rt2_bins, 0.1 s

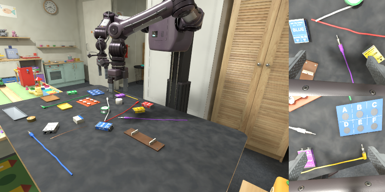R 444 -231 150, 0 0 -100, 0 -100 0, 110. L 523 178 151, 0 1 -100, -87 -50 0, 110. Base. Camera 863 862 402, -56 -76 -33, -81 58 3

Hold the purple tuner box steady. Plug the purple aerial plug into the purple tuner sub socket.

0 128 128 125 128 128 128 0 128 128 125 128 128 128 0 128 128 128
